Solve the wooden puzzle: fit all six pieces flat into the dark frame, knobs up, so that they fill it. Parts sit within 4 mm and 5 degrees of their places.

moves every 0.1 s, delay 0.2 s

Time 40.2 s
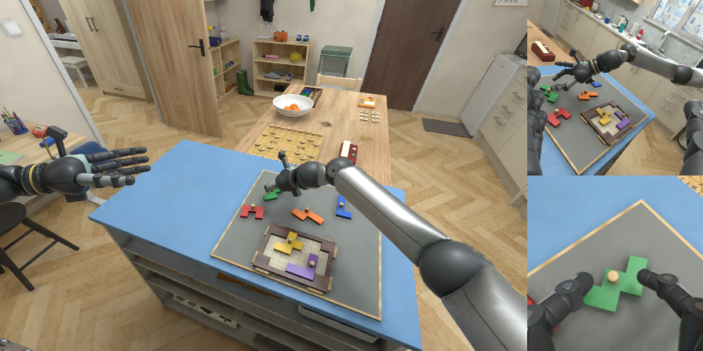C541 R509640401462568562583496555040t500471645i523602629m500528646r477602629e577592292 L429577340595507529530465411126t500576645i523426647m500426647r477426647e367516264

R498508501t500505500m500496500
R497512502m500496500
R496512503t500505500m500496500
R497511501t500504500m500496500
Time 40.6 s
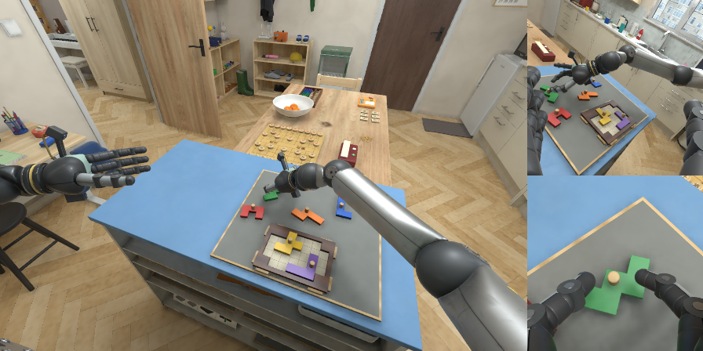C541 R508643402462568562583496555033t500474645i523602629m500525646r477602629e574592292 L429577341595507529530465411126t500576645i523426647m500426647r477426647e367516264

R499510500t500504500m500496500
R500507499t500504500m500496500
R500503499t500504500m500496500
Rt500504500m500496500
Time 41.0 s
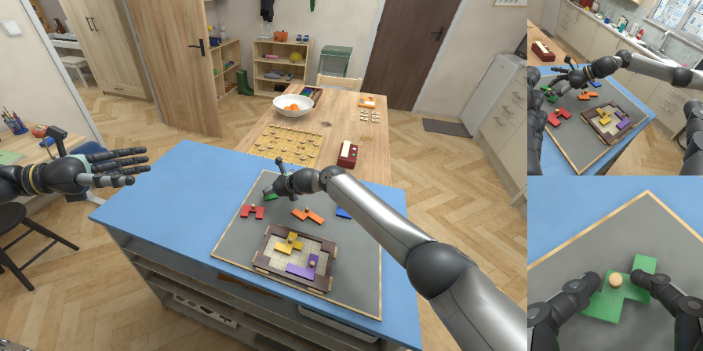C541 R507648403462568562583496555025t500478645i523602629m500521646r477602629e572594292 L429577340595507529530465411126t500576645i523426647m500426647r477426647e367516264

Rt500504500m500496500
Rt500504500m500496500
Rt500504500m500496500
Rt500504500m500496500
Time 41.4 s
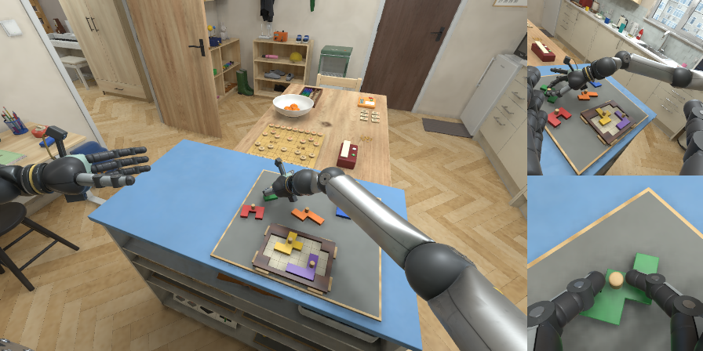C541 R507649403462568562583496555016t500483645i523602629m500516646r477602629e571594292 L429577340595507529530465411126t500576645i523426647m500426647r477426647e367516264

Rt500504500m500496500
Rt500499500m500499500
Rt500507497i500498502m500488495r500498502
Rt500514493i500494505m500477488r500494505
Rt500520490m500471483
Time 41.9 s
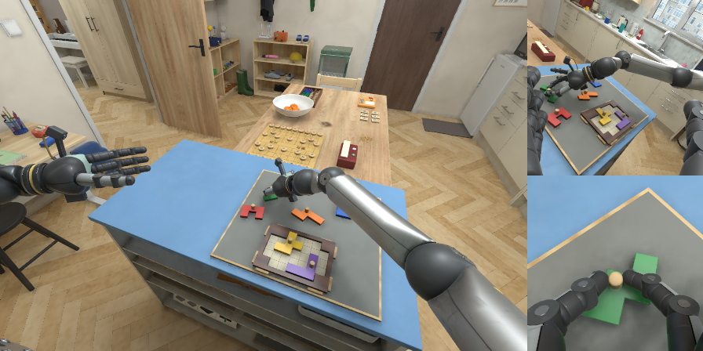C541 R507649403462568562583496555011t500485645i523602629m500513646r477602629e572594292 L429577340595507529530465411126t500576645i523426647m500426647r477426647e367516264

Ri500494505m500472485r500494505
Rt500519491i500494505r500494505
Ri500494505r500494505
Ri500493505r500493505
